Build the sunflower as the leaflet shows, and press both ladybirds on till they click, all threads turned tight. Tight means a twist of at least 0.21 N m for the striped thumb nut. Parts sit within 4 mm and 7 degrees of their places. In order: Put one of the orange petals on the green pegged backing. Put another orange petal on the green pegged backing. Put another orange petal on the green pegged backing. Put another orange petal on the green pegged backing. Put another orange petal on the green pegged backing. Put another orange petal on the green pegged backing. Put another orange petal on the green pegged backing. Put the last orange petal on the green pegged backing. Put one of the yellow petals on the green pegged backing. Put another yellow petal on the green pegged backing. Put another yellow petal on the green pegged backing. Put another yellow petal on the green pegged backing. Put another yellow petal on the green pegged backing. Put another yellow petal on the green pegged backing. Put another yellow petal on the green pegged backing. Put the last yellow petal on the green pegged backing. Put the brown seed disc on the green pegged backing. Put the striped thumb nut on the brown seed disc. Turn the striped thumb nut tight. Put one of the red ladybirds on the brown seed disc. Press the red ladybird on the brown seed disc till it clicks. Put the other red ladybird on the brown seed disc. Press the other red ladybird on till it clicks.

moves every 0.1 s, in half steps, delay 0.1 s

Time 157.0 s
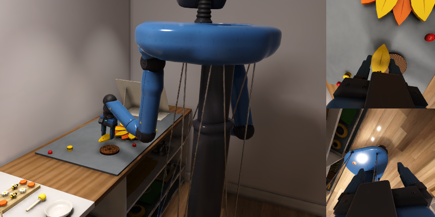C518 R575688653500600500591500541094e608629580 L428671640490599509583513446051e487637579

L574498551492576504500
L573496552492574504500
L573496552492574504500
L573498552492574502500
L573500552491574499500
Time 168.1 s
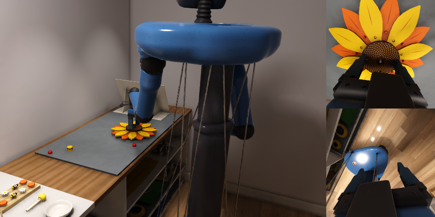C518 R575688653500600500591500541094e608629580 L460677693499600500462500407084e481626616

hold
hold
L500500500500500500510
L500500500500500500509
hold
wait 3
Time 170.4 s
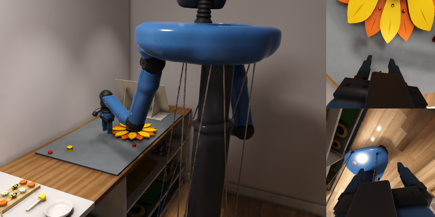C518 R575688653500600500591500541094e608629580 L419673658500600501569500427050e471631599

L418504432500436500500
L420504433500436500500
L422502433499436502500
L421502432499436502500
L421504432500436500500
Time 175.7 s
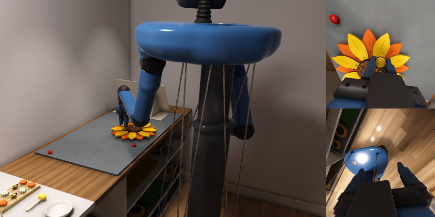C518 R575688653500600500591500541094e608629580 L447670682499600500413499550030e477629610

L550502544501454498500
L535502531500468500500
L521502519500480500500
L510502510500490500500
L503500502
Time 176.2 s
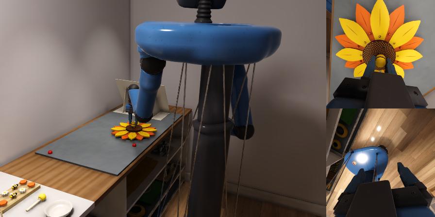C518 R575688653500600500591500541094e608629580 L459671692500600500401500514030e481626617

hold
hold
L500500500
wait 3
L502504501
L503508499
L503508499
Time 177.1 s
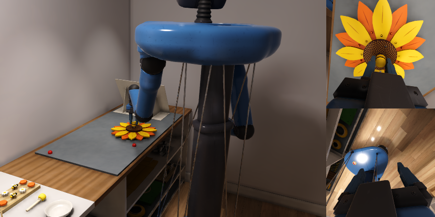C518 R575688653500600500591500541094e608629580 L460672693500600500401500513030e481626617

L500508500
L500508500
L500506500
L501504498
L500504500
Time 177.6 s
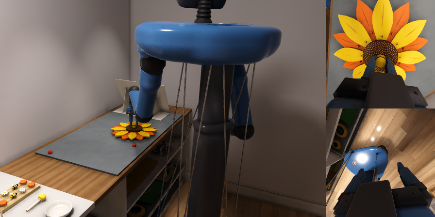C518 R575688653500600500591500541094e608629580 L460674693500600500401500513030e481626617

hold
hold
L500504500500544500500
L501504498500590500500
L501504498500606500500
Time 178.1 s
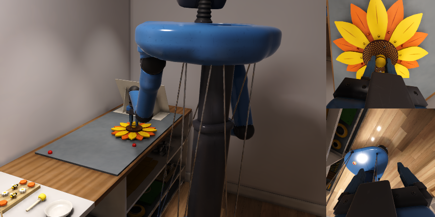C518 R575688653500600500591500541094e608629580 L460674693500600500406500535030e481626617

L501504498500608500500
L501504498500608500500
L501504498500608500500
L499504497500608500500
L499504497500608500500
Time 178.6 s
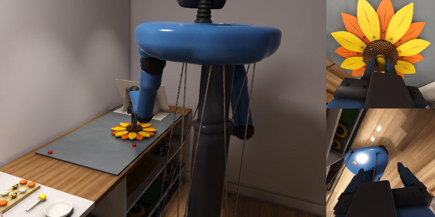C518 R575688653500600500591500541094e608629580 L460674693500600500479500598030e481626616

L499504497500608500500
L499504497498608499500
L499504497498608499500
L499504497500608500500
L499504497500608500500
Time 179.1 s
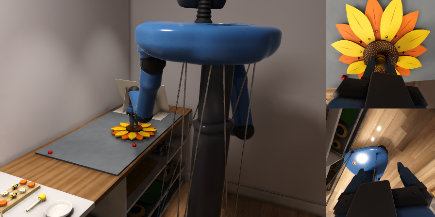C518 R576688653500600500591500541094e608629580 L460674693500600500572499569030e481626616

L499504497500608500500
L498504499499608502500
L498504499499608502500
L498504499500610500500
L498504499499608502500
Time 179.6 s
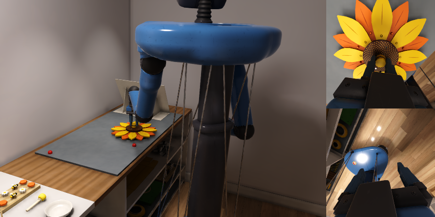C518 R576688653500600500591500541094e608629580 L460674693500600500597500475030e481626616

L498504499499608502500
L498504499500608500500
L498504499500608500500
L498504499499608502500
L498504499499608502500
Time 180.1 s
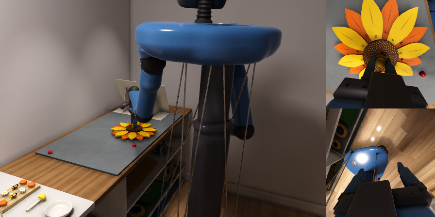C518 R576688653500600500591500541094e608629580 L460674693500600500530500405030e481626617

L498504499500608500500
L500504500500610500500
L500504500500608500500
L500504500500608500500
L500504500500602500500
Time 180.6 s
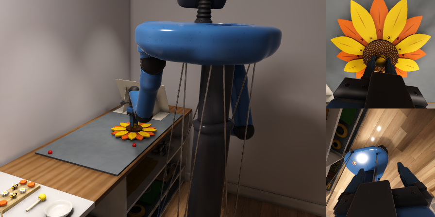C518 R575688653500600500591500541094e608629580 L460674693500600500443500418030e481626617

L500504500500564500500
hold
L500504500500504500500
hold
L500500500
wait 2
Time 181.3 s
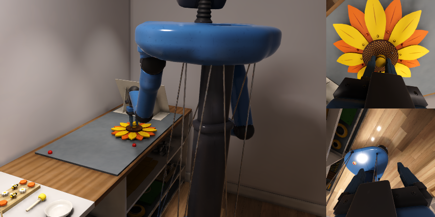C518 R575688653500600500591500541094e608629580 L460674693500600500411500454030e481626617

hold
L500500500500500500510
hold
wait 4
L500500500500496500500
L500500500500464500500
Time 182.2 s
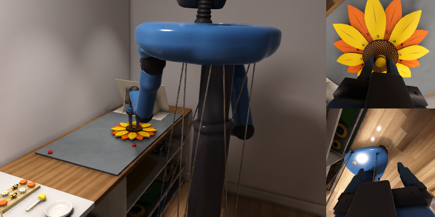C518 R575688653500600500591500541094e608629580 L460674693500600500411500454040e481626617

L500500500500422500500
L500500500500398500500
L498498499500392500500
L498498499500392500500
L500498500500392500500
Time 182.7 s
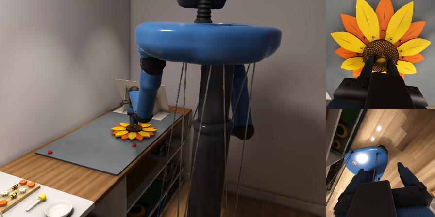C518 R575688653500600500591500541094e608629580 L460674693500600500453500412040e481626617

L501500498500390500500
L501500498500390500500
L500500500500392500500
L500498500500392500500
L500500500500392500500
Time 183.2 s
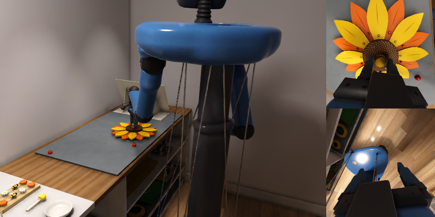C518 R575688653500600500591500541094e608629580 L460674693500600500560500420040e481626616

L500500500500392500500
L500500500500392500500
L500498500500392500500
L500500500500392500500
L500500500500390500500
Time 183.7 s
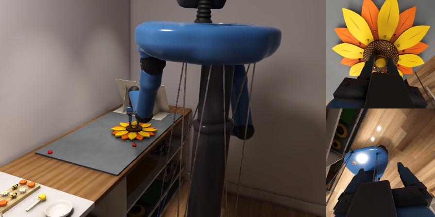C518 R575688653500600500591500541094e608629580 L460674693500600500600500500040e481626617

L500500500500392500500
L500498500500392500500
L500498500501392498500
L500500500501392498500
L501500498500392500500
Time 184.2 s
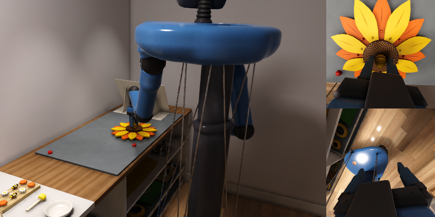C518 R575688653500600500591500541094e608629580 L460674693500600500543500590040e481626617

L501500498499392502500
L500500500500392500500
L500500500500392500500
L500500500500392500500
L500498500500392500500
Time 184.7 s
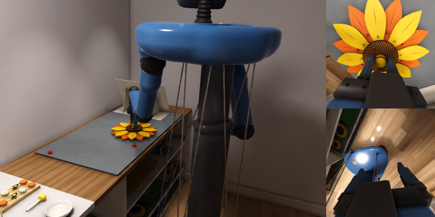C518 R575688653500600500591500541094e608629580 L460674693500600500445500583040e481626616

L500498500500390500500
L500500500502394501500
L500500500500430500500
L500500500500472500500
hold
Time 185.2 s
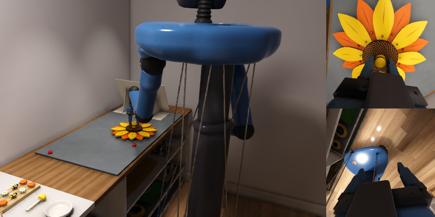C518 R575688653500600500591500541094e608629580 L460674693500600500400500507040e481626616

L500500500500500500480
hold
hold
hold
hold
hold
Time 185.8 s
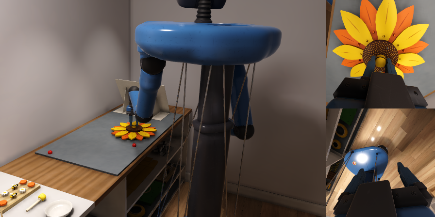C518 R575688653500600500591500541094e608629580 L460674693500600500400500505031e481626616

L498498499500504500500
L500500500500536500500
L500500500500580500500
L500500500500604500500
L500502500500608500500
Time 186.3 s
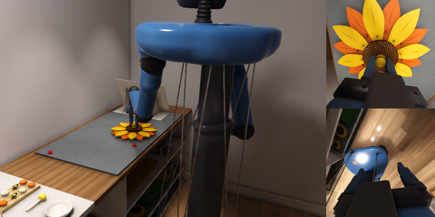C518 R575688653500600500591500541094e608629580 L460674693500600500410500543030e481626616

L500502500500608500500
L498502499500608500500
L498502499500608500500
L500502500500608500500
L500502500500608500500
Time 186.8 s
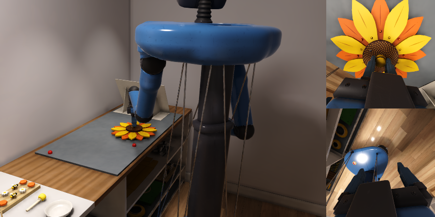C518 R576688653500600500591500541094e608629580 L460674693500600500490500600030e481626617

L500502500500608500500
L500502500500608500500
L500502500500608500500
L498502499500610500500
L498502499500610500500
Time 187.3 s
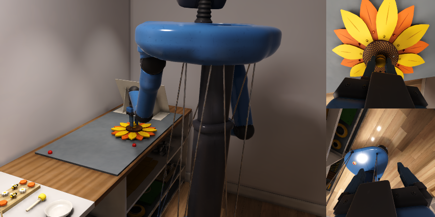C518 R575688653500600500591500541094e608629580 L460674693500600500580500560030e481626617

L498502499500608500500
L500502500500608500500
L500502500500608500500
L500502500500608500500
L498502499500608500500
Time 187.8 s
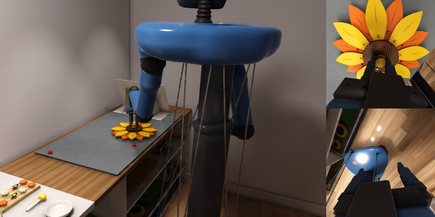C518 R575688653500600500591500541094e608629580 L460674693500600500593500463030e481626617

L498502499500610500500
L498502499500610500500
L498502499500608500500
L498502499500608500500
L498502499500608500500
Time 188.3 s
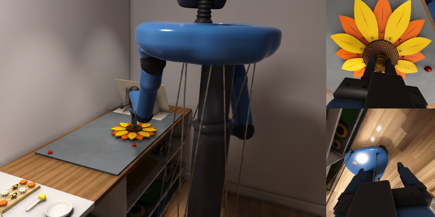C518 R576688653500600500591500541094e608629580 L460674693500600500516500401030e481626616

L498502499500608500500
L498502499499608502500
L498502499499610502500
L498502499500606500500
L498502499500570500500
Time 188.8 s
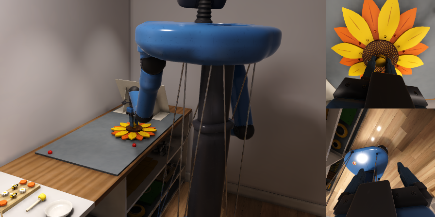C518 R576688653500600500591500541094e608629580 L460674693500600500423500436030e481626616

L498502499500528500500
hold
hold
L498502499500500500510
hold
hold
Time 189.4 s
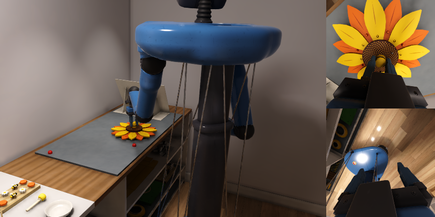C518 R576688653500600500591500541094e608629580 L460674693500600500411500455030e481626616

hold
L500498500500496500500
L503498499500462500500
L502498501500420500500
L500498500500398500500
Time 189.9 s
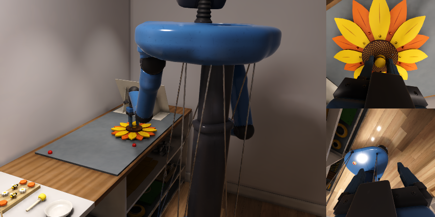C518 R575688653500600500591500541094e608629580 L460675693500600500422500437040e481626616

L500498500500392500500
L500500500500390500500
L500500500500390500500
L500498500500392500500
L500498500500392500500
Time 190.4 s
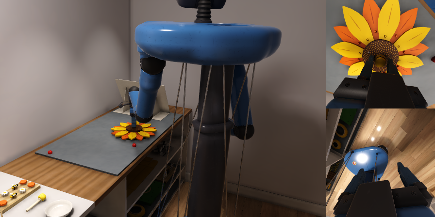C518 R575688653500600500591500541094e608629580 L460674693500600500503500400040e481626616

L500500500500392500500
L500500500500392500500
L500500500500392500500
L500500500500392500500
L501500498500390500500
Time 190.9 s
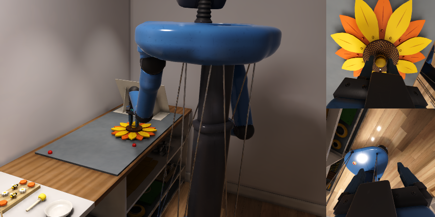C518 R575688653500600500591500541094e608629580 L460674693500600500591500460040e481626616

L500498500500392500500
L500498500500392500500
L500500500501392498500
L500500500501392498500
L500500500500390500500
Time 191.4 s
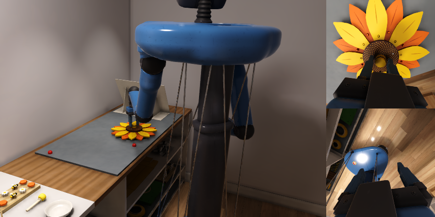C518 R575688653500600500591500541094e608629580 L460674693500600500582500557040e481626616

L500500500500392500500
L500500500500392500500
L500498500500390500500
L500498500500392500500
L500500500500392500500
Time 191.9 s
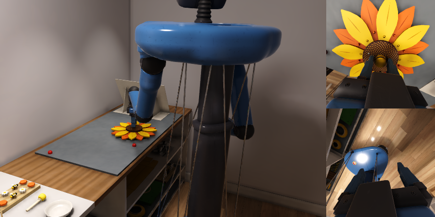C518 R575688653500600500591500541094e608629580 L460674693500600500503500600040e481626616

L501500498500392500500
L500500500500392500500
L500500500500392500500
L500498500500392500500
L500498500500394500500
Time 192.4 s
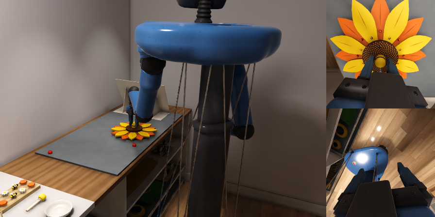C518 R575688653500600500591500541094e608629580 L460674693500600500416500554040e481626617

L500500500502428501500
L500500500502472501500
hold
L501500498498500499480
hold
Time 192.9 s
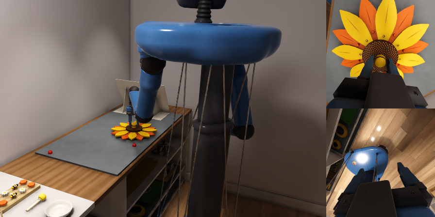C518 R575688653500600500591500541094e608629580 L460674693500600501400500504040e481626616

hold
hold
hold
hold
L500498500502504501500
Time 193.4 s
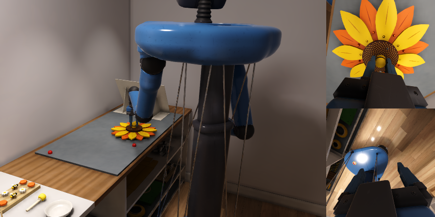C518 R575688653500600500591500541094e608629580 L460674693500600500400500504030e481626616

L500500500502536501500
L500500500500580500500
L500500500500602500500
L500500500500608500500
L500502500500608500500
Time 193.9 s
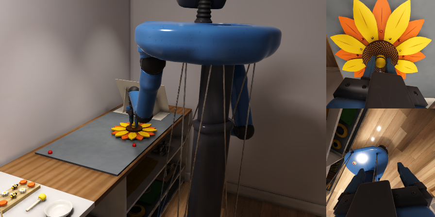C518 R575688653500600500591500541094e608629580 L460674693500600500420500560030e481626616

L500502500500608500500
L500502500500608500500
L500502500500608500500
L501502498500610500500
L501502498500608500500
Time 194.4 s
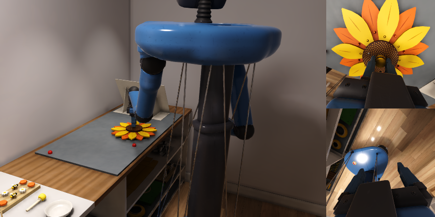C518 R575688653500600500591500541094e608629580 L460674693500600500511500599030e481626617

L501502498500608500500
L501502498500608500500
L501502498500610500500
L501502498500610500500
L501502498500608500500
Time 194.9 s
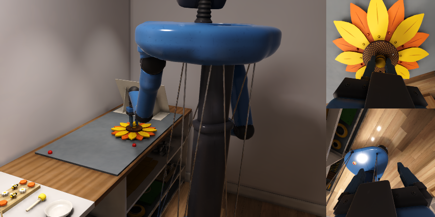C518 R575688653500600500591500541094e608629580 L460675693500600500591500542030e481626617

L499502497500608500500
L499502497500608500500
L499502497500608500500
L499502497500610500500
L499502497500610500500
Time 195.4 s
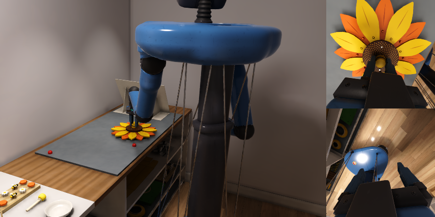C518 R576688653500600500591500541094e608629580 L460675693500600500583500444030e481626617

L499502497499608502500
L498502499499608502500
L498502499500608500500
L498502499500608500500
L498502499500608500500
